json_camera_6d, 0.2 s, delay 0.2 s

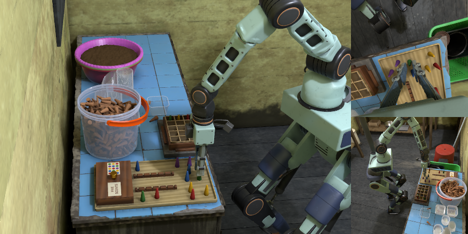R 78 163 1692, -3 84 54, 14 54 -83, 20. Base. Camera 1109, 3 -84 -54
{"arm": {"position": [0.078, 0.163, 1.692], "rotation": [0.990, -0.054, 0.132, 0.140, 0.538, -0.831], "gripper": 0.020}, "base": [0.000, 0.000, 0.000]}

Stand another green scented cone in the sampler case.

{"arm": {"position": [0.079, 0.164, 1.691], "rotation": [0.990, -0.054, 0.133, 0.140, 0.537, -0.832], "gripper": 0.007}, "base": [0.000, 0.000, 0.000]}
